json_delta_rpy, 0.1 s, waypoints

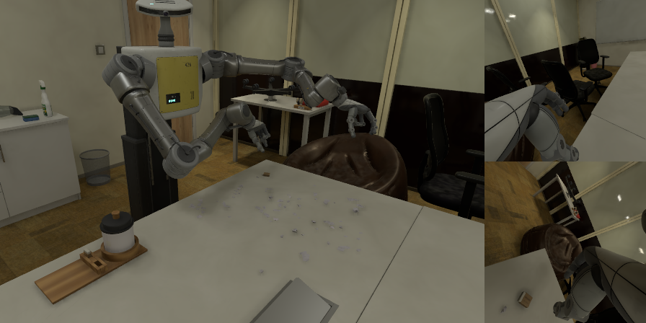R 385 254 889, 39 24 -89, -35 93 10, 32, tips 13 18 134, 16 84 136, 7 47 80, -11 44 71. L 780 365 1013, 40 -18 -90, -55 -83 -8, 69, tips 12 -8 134, 26 -93 135, 7 -93 135, -11 -44 71. Base. Camera 1160 -887 1365, -57 73 -37, 78 62 2

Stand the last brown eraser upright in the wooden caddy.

{"right": {"position": {"x": 0.5, "y": -0.2, "z": -71.1}, "rotation": {"roll": -1.2, "pitch": -2.3, "yaw": 2.4}, "thumb": {"thumb_x": 0.1, "thumb_y": -0.2, "thumb_z": 0.0}, "middle": {"middle_x": 0.0, "middle_y": -0.1, "middle_z": 0.0}, "ring": {"ring_x": 0.0, "ring_y": 0.2, "ring_z": -1.2}}, "left": {"position": {"x": 0.4, "y": -0.7, "z": -0.2}, "rotation": {"roll": 0.1, "pitch": 0.0, "yaw": 0.0}, "grip": 0.66, "thumb": {"thumb_x": 0.5, "thumb_y": -0.4, "thumb_z": -0.8}, "index": {"index_x": 0.0, "index_y": -0.2, "index_z": 0.0}, "middle": {"middle_x": 0.0, "middle_y": -0.2, "middle_z": 0.0}, "ring": {"ring_x": 0.0, "ring_y": 0.0, "ring_z": 0.1}}, "base": {"forward": -0.1, "left": -0.3, "turn_left": 0.0}}
